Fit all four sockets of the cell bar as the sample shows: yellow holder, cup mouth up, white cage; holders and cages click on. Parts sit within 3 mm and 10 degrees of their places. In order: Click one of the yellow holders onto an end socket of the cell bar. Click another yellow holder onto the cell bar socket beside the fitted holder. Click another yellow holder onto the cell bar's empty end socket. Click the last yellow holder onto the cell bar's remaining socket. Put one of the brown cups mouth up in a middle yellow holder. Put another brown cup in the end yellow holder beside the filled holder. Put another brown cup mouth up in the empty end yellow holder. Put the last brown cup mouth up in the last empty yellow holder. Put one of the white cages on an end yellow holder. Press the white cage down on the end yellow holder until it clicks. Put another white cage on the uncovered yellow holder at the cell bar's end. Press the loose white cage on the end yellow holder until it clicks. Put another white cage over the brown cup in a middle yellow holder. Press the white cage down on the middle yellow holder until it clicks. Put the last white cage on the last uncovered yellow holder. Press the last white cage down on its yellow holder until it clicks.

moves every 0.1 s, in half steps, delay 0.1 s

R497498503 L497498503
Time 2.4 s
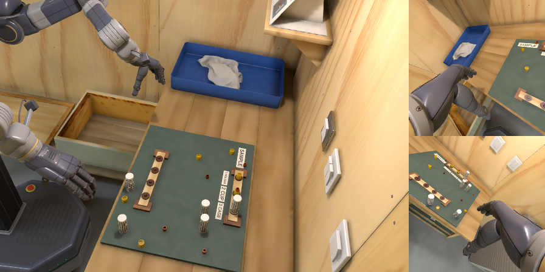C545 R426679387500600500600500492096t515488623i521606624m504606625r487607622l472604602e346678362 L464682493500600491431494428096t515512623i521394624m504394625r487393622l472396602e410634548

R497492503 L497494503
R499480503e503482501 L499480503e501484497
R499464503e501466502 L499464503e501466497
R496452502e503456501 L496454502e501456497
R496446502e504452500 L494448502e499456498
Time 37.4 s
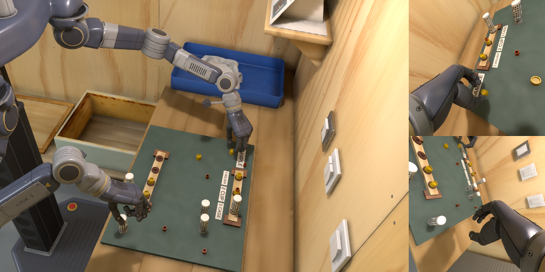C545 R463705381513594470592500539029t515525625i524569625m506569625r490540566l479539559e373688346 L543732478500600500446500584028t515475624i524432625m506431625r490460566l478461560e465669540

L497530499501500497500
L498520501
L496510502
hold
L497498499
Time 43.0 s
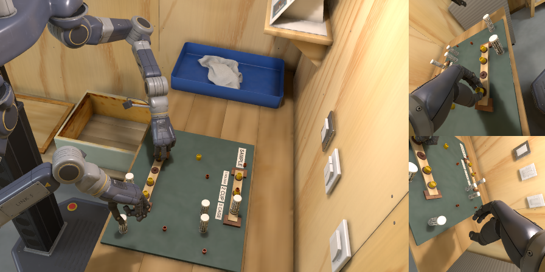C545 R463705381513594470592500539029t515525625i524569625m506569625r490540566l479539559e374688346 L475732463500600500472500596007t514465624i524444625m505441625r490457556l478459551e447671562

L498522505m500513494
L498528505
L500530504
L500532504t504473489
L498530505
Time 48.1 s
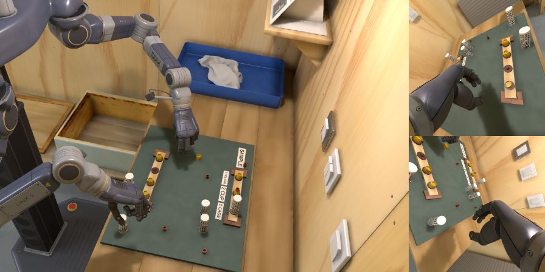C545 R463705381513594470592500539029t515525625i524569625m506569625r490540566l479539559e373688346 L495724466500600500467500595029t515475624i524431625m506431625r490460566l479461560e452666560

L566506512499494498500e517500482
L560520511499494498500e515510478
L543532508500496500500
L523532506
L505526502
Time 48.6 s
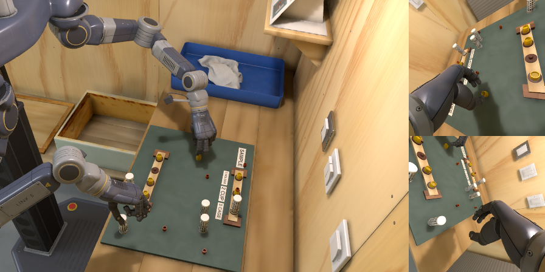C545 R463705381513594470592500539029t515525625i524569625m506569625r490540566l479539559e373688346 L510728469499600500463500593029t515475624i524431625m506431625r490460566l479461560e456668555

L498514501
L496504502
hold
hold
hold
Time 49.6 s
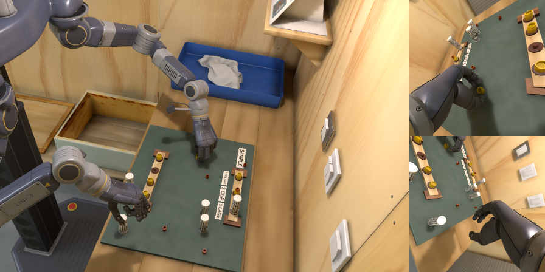C545 R463705381513594470592500539029t515525625i524569625m506569625r490540566l479539559e373688346 L511738469500600500463500593029t515475624i524431625m506431625r490460566l479461560e455673553

hold
L498500501
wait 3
Lt500496500i500504500m500504500
hold
Li500504500m500504500
Lt500497500i500504500m500504500
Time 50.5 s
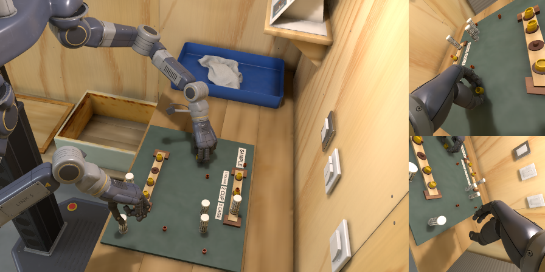C545 R463705381513594470592500539029t515525625i524569625m506569625r490540566l479539559e373688346 L511739469500600500463500593024t515473624i524434625m506434625r490460566l479461560e454674552

Lt500497500i500504500m500504500
Lt500497500i500505500m500504500
Lt500497500i500505500m500504500
Lt500497500i500505500m500504500
Lt500501500i500505500m500504500
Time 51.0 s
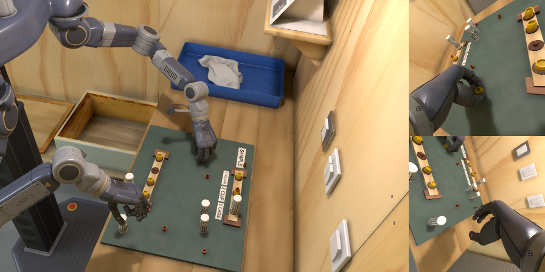C545 R463705381513594470592500539029t515525625i524569625m506569625r490540566l479539559e373688346 L511739469500600500463500593014t515469624i524440625m506439625r490460566l479461560e454674552

Lt499500500i500501500m501500500
Lt500492498i499503499m500502499r500500499l500500499
Lt501484495i498505497m500504497r500500497l501500497
Lt503480493i498508496m499507496
Lt503482494m500508496r500500497
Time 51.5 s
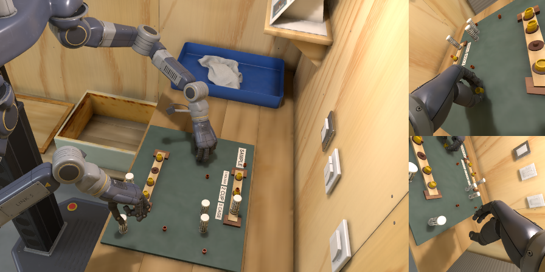C545 R463705381513594470592500539029t515525625i524569625m506569625r490540566l479539559e373688346 L511739469500600500463500593011t515468624i524442625m506441625r490460565l479461558e454674552

L498488501i499509497r500500497l501500498
L498472501t502484495l500500498e507480505
L489456497i498509497r500500497l500500498
L474446489500504500500r500500497l500500498
L454450477500510500500
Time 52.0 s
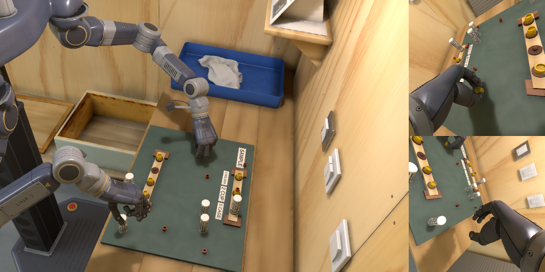C545 R463705381513594470592500539029t515525625i524569625m506569625r490540566l479539559e373688346 L510733469500600500463500593009t516466624i524443625m507441624r490460561l479461555e455671554

L432464466500514500500r500499497l500499498
L420478461500518500500e504488503
L416492459500522500500e507492496
L415498457500522500500m499508497r499499499l500499499
L415502457500520500500
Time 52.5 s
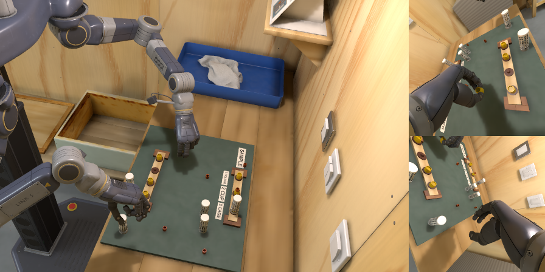C545 R463705381513594470592500539029t515525625i524569625m506569625r490540566l479539559e373688346 L492725459500600500477500597010t516466624i524442625m507441624r490459557l479460552e456667555

L423508462500516500500
L435516469500512500500r500499499l500499499
L457520480498508501500e505510488
L477522492
L492518498500500500500
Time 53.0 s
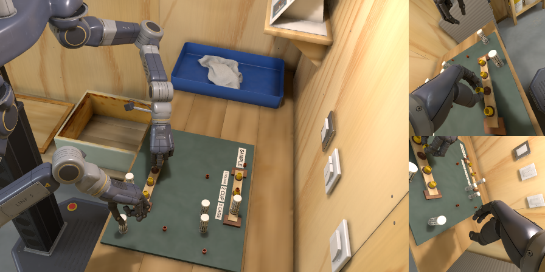C545 R463705381513594470592500539029t515525625i524569625m506569625r490540566l479539559e374688346 L474728450500600500491500600009t516466624i524442625m506441625r490458556l478458551e458669552

hold
hold
hold
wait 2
L498502501
L498506501
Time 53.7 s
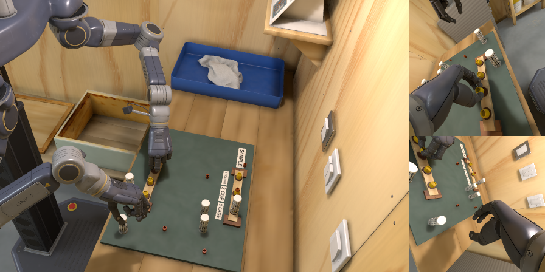C545 R463705381513594470592500539029t515525625i524569625m506569625r490540566l479539559e374688346 L473731449500600500491500600009t516466624i524442625m506441625r490458556l478458551e457671551

L498508501
L498506501
hold
hold
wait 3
L498504501t502477491i498512496m499512495r500499500
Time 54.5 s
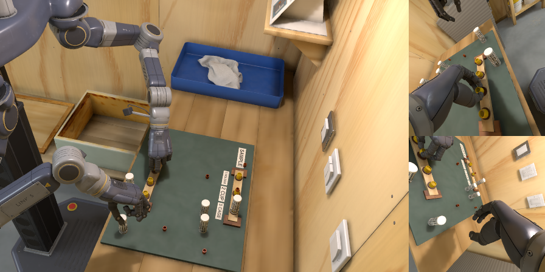C545 R463705381513594470592500539029t515525625i524569625m506569625r490540566l479539559e374688346 L473732449500600500491500600009t516466624i524442625m506441625r490458556l478458551e457671551

L496508502t502475490i498513495m499513494
L497512504t502474490i497514495
L497520504i497513495
L498526505
L499530507
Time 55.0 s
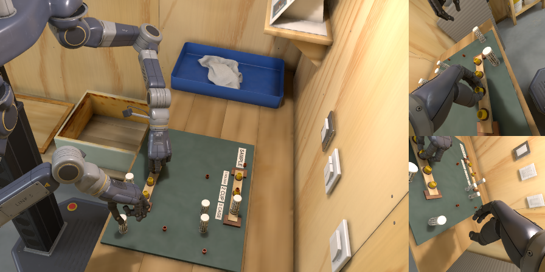C545 R462705381513594470592500539029t515525625i524569625m506569625r490540566l479539559e374688346 L473734449500600499491501600008t515466624i524444625m505442625r490457556l478458551e457673551

L499530507
L501526506
hold
Lt503474489
L501520506
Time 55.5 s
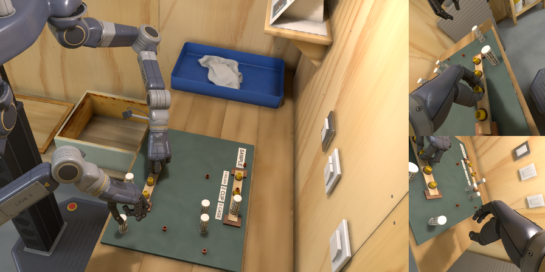C545 R462705381513594470592500539029t515525625i524569625m506569625r490540566l479539559e374688346 L473735449501600498491502600007t516465624i525444625m505442624r490457556l478458551e456674551

L500514504
L501508502
L501504502
L501502502
hold
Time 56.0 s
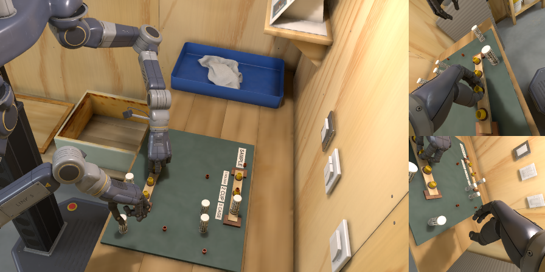C545 R463705381513594470592500539029t515525625i524569625m506569625r490540566l479539559e374688346 L473735449500600500491500600007t516465624i525443625m505442624r490457556l478458551e456674551

hold
L498500501500500500500
hold
hold
L498500501
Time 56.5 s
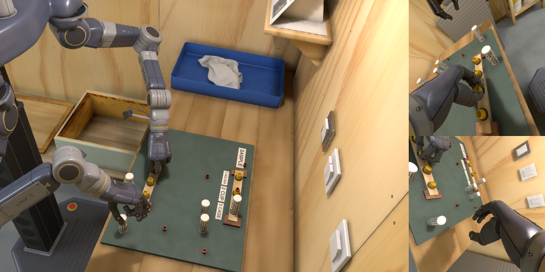C545 R463705381513594470592500539029t515525625i524569625m506569625r490540566l479539559e374688346 L473735449500600500491500600007t516465624i525443625m505442625r490457556l478458551e456673551

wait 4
Lt501482493i497510496m501509496
Lt500495498i499503499m500503499
Lt500501500i500499500m500499500
Lt500502500i500498500m499498500
Lt500503500i500497500m500497500
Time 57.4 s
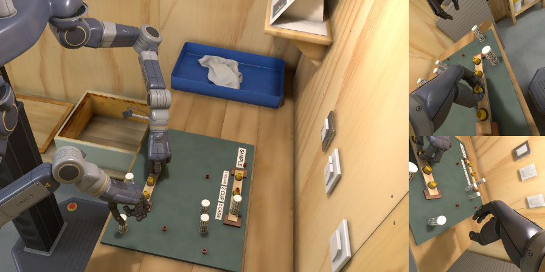C545 R463705381513594470592500539029t515525625i524569625m506569625r490540566l479539559e374688346 L473735449500600500491500600011t516467624i525442626m505441625r490457556l478458551e456673551

L498500501t500504500i500495500m500496500
Lt500505500i500491499m501493500r500500503l500501501
Li499493499r500501504l501502505
Li499496500m501497500r500502507l500502504
Li499500501l501502506
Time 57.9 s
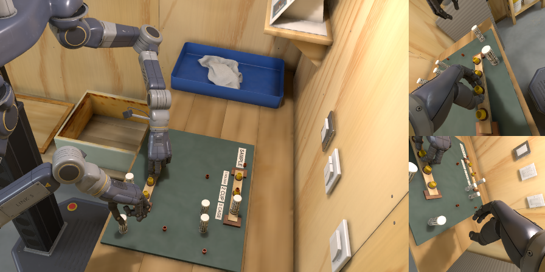C545 R463705381513594470592500539029t515525625i524569625m506569625r490540566l479539559e374688346 L473735449500600500491500600024t516473624i525433625m505433625r490458559l478460554e456673551

L498498501t499500501r500500503
L501492502r500500502l501500504
L501486502r500500502l500500502
L501490502
Lr500501501
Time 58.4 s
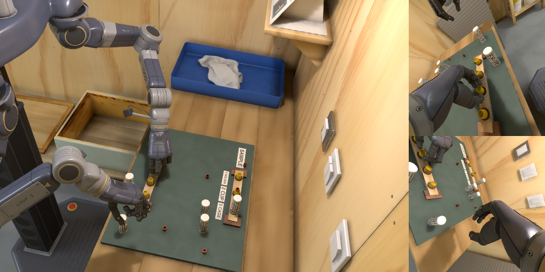C545 R463705381513594470592500539029t515525625i524569625m506569625r490540566l479539559e374688346 L473733449500600500491500600024t515473625i524434626m506433625r490459565l479461559e457673551

Lr500501501
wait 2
Lt500494500i500506500m501504501
hold
Lt500494499i500506499m500504500
Lt500494500i500502500m500506500
Lt500499500m500506500
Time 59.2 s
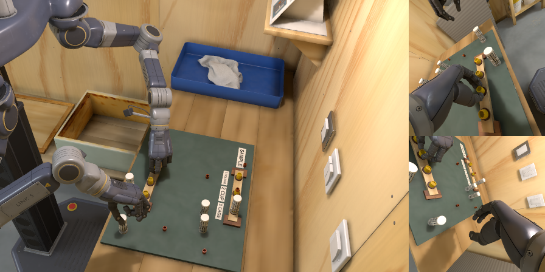C545 R463705381513594470592500539029t515525625i524569625m506569625r490540566l479539559e374688346 L473733449500600500491500600015t515468625i524438626m507437626r490460566l478461559e457673551

Lm500505500
hold
Lt501489497i499506498m500503498r500500499
Lt502483495i498509497m500506497r500500497l501500497
Lt502482494
Lr500500497
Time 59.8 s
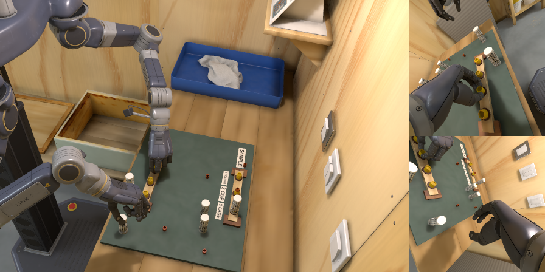C545 R463705381513594470592500539029t515525625i524569625m506569625r490540566l479539559e374688346 L473733449500600500491500600010t515466625i524440626m507442625r490460565l479461559e457673551

Lr500500497l501499497
Lt502485495i499509497m499506497
Lr500500497
Lr500500497l500500498
Lt502481494i498510497m500507497l500500498
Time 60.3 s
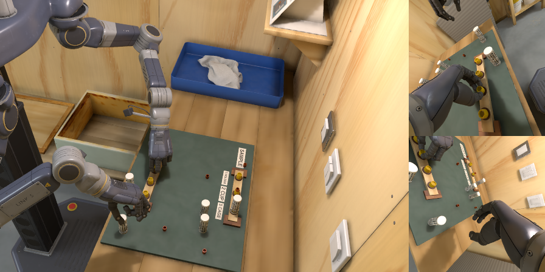C545 R463705381513594470592500539029t515525625i524569625m506569625r490540566l479539559e374688346 L473733449500600500491500600009t515465624i525440626m506443625r490460560l479460554e457673551

L498504501t503475490i497514495m500510495r500499498
L496510502t504473489m499511495l500499499
L496516502t504470486i496516493m499513493r499499499l500499499
L495524503t505467484i496518493m499514493r499499499
L496532505t506464482i496519492m499516492l500499499
L493536504r500499499
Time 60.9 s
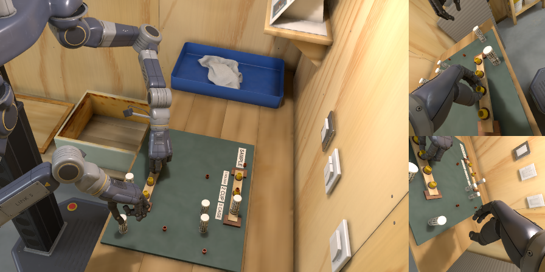C545 R462705381513594470592500539029t515525625i524569625m506569625r490540566l479539559e374688346 L473734450501600499491501600007t513464624i524440625m506443624r490459557l479459552e456673551

L495534503r500499499l500499499
L496534505m503508495
hold
L496530505
L493522504
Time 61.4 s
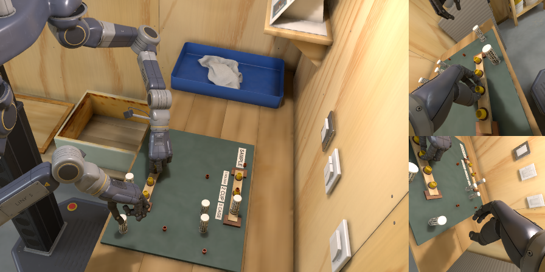C545 R462705381513594470592500539029t515525625i524569625m506569625r490540566l479539559e374688346 L474735449501600497491503600002t508463623i524441624m504450621r490458556l478458551e455675551

L492514502
L492506502
L491498500
L491498500
Li496520492m500509496r500499499
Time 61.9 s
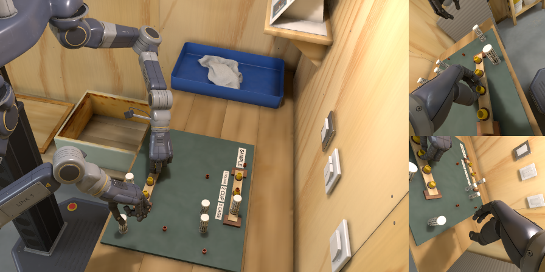C545 R463705381513594470592500539029t515525625i524569625m506569625r490540566l479539559e374688346 L474735449500600499491501600000t507461623i524441625m505450621r490458556l478458551e456674551

hold
hold
Lt510466483
hold
L496498502500500500500
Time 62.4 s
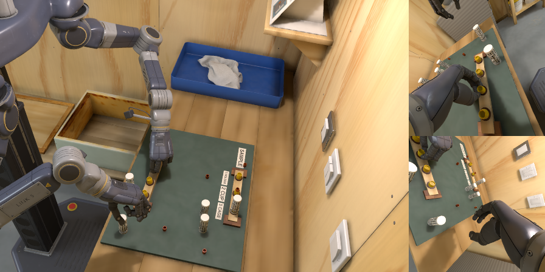C545 R463705381513594470592500539029t515525625i524569625m506569625r490540566l479539559e374688346 L474735449501600500491501600000t509460623i525441625m508451621r490457556l478458551e456674551

Li495520492m497509496
Lm497510495
Lm498513493
Lt509476486
hold
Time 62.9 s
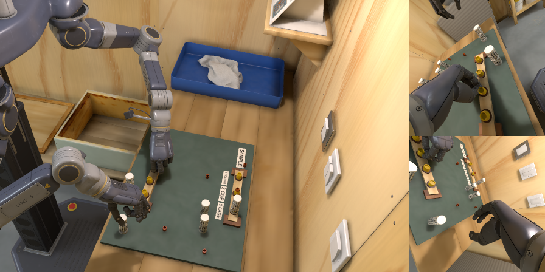C545 R463705380513595470592500539029t515525625i524569625m506569625r490540566l479539559e373688346 L474734448501600499491501600000t512448619i521446625m503446624r490457556l478458551e456674550

Lt507479487
Lt506480487
Lt505482488i500514494m501514492r500500501
Lt503497496i501505498m500505497r500500503l500500502
Lt501518503i502491501m500492501r500502508l501502506
Lt501528505i501485502m501485502r500502505l501502505
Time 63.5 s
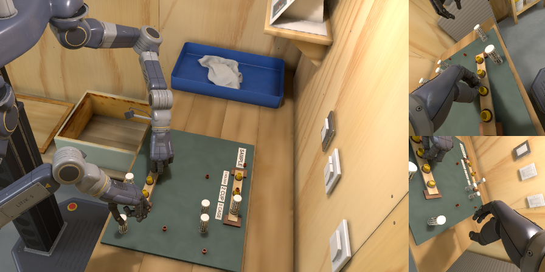C545 R463705380513595470592500539029t515525625i524569625m506569625r490540566l479539559e373688346 L475734448501600499491501600000t513448619i524445625m504445624r490457557l478458551e456674550

Lt501529505i501484501m501486502r500501503l500501503
Lt503532507i500491501m501491501r500500502l500500502
Lt506525504m501497500l500500502
Lt502507502i500501500r500500502
L497498499t500496500r500500502l500500502
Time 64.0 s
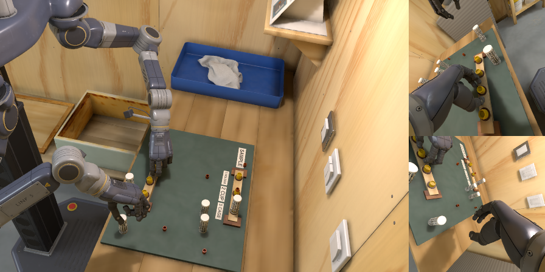C545 R462705381513594470592500539029t515525625i524569625m506569625r490540566l479539559e374688346 L474734449501600500491500600036t515481624i524429626m505430626r490459563l478460557e456674551

L495496498t499492499i500501499
L491494500t500493499i499501499m501501499
Lt500497500r500501501l501501501
hold
L498498501
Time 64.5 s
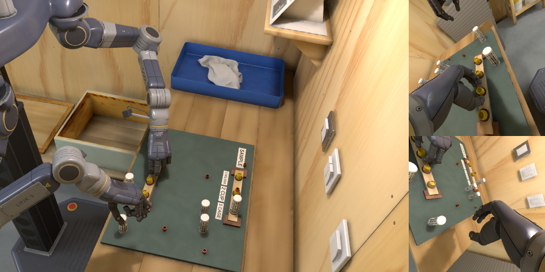C545 R463705381513594470592500539029t515525625i524569625m506569625r490540566l479539559e374688346 L473734449500600500491500600030t515476624i524431625m506431625r490459565l478460559e456674551

hold
hold
L495502503
L493506504
L495510503
L496510502
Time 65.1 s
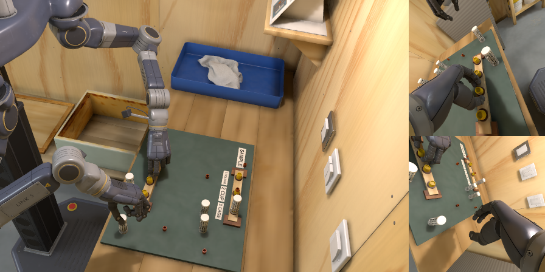C545 R463705381513594470592500539029t515525625i524569625m506569625r490540566l479539559e374688346 L472735449500600500491500600029t515476624i523431625m507431625r490460566l479461560e456674551

L498508501
L498508501
L498510501
L499512503t500499500
hold
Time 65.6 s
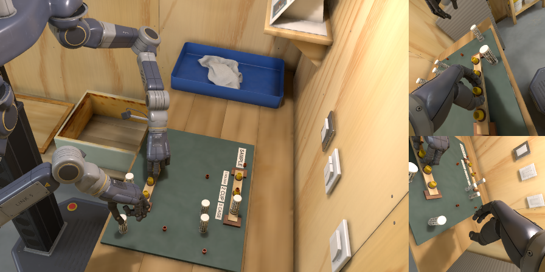C545 R462705381513594470592500539029t515525625i524569625m506569625r490540566l479539559e374688346 L472736449501600500491500600030t515476624i523431625m507431625r490460566l479461560e455675551

Lt500497500i500501500m500501500
L499504503t501493499i500504499m499503499r500500498l500500498
L499498503t501488498i499506499m499505499r500500497l500500497
L498488501t501490498l501500497
L497478499t500496499i500501500m500502500r500500497l501500497
L498482501t499509502i501495501m501496501r500500502l500500502
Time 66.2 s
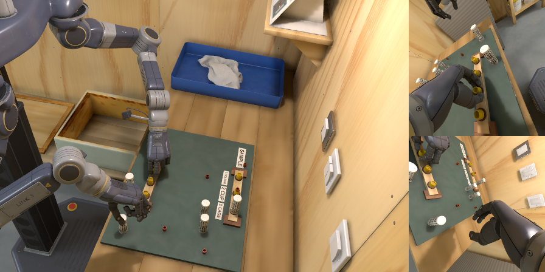C545 R463705381513594470592500539029t515525625i524569625m506569625r490540566l479539559e374688346 L472735450500600500491500600016t516467623i523436624m506435624r490460563l479461557e455675551

Lt499511502r500500502
Lt499508502r500499503
L498500501r500500502
Ll500500501
hold
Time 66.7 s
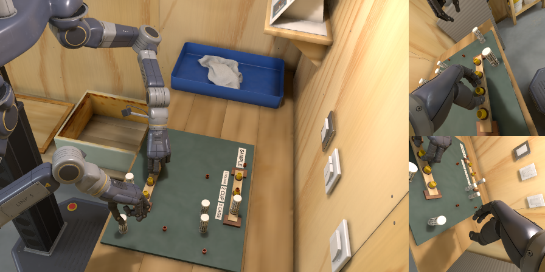C545 R463705381513594470592500539029t515525625i524569625m506569625r490540566l479539559e374688346 L472733449500600500491500600030t515476625i524432625m507431625r490460566l479461559e455674551

L498496501t500499499
L498484501
L503468501
L516458500e517470498
L531458499e519470494
L546470498
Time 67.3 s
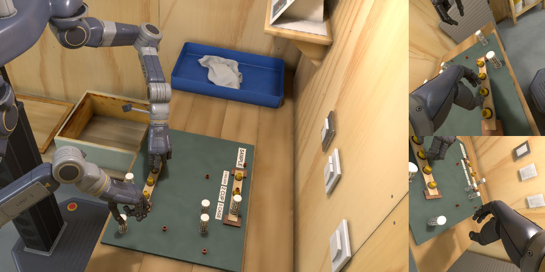C545 R463705381513594470592500539029t515525625i524569625m506569625r490540566l479539559e374688346 L474727450501600500491500600029t515475624i524432625m507431625r490460566l479461560e457671552

L553486497
L543496500
L527498499
L512498501500500500500
hold
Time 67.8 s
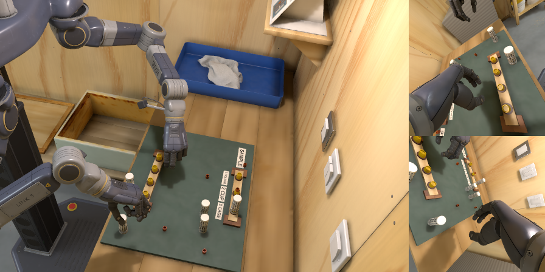C545 R463705381513594470592500539029t515525625i524569625m506569625r490540566l479539559e374688346 L486723449500600500491500600029t515475624i524432625m507431625r490460566l479461560e460668548

hold
hold
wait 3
Lt500504501i499494501m499504498
Lt500515502i498482502m498517486
Lt500527501i496472501m499524469
